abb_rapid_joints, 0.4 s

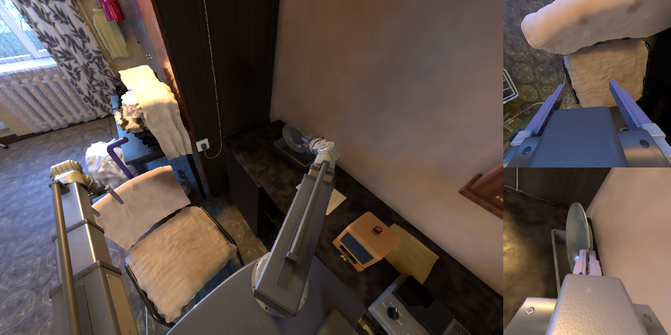R joints 67 28 5 47 -43 -84, 394 -686 969, 74 -48 -46, -30 -86 41, 4. L joints 0 113 144 0 -90 0, 707 170 841, 0 0 -100, 0 -100 0, 80. Torso joints 589. Camera 21 -51 1538, 51 -42 -75, -63 -77 0
T_ROB_R: MoveAbsJ [67.3,28.0,5.2,47.4,-42.7,-83.8], vmax, fine, tool0;
T_ROB_R: g_MoveTo 3.7;
T_ROB_L: MoveAbsJ [0.1,112.7,144.4,0.0,-90.0,-0.1], vmax, fine, tool0;
T_ROB_L: g_MoveTo 80.0;
Set_torso [589.3];

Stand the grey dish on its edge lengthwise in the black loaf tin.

T_ROB_R: MoveAbsJ [66.2,29.0,6.3,43.1,-42.3,-81.1], vmax, fine, tool0;
T_ROB_R: g_MoveTo 0.4;
